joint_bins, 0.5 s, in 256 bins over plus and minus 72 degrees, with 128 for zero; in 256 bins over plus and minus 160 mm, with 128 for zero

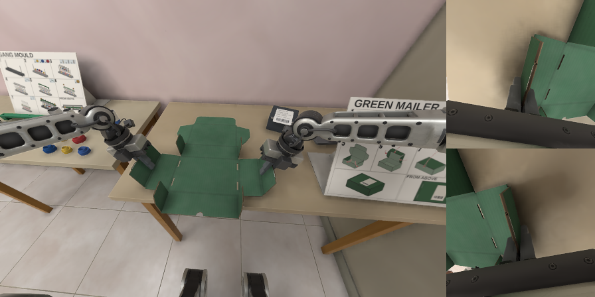R joints 91 44 -111 104 -84 55 -123, 427 -122 34, 0 31 -95, -1 -95 -31, 2. L joints 74 66 -88 99 -82 69 -152, 430 280 35, 0 -31 -95, -2 -95 31, 2. Torso joints 379. Base. Head 3 46. Camera 121 4 453, 70 4 -72, 5 -100 0

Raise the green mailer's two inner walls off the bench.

142 106 133 125 133 149 148 0 144 116 128 140 120 148 158 0 128 128 128 128 128 128
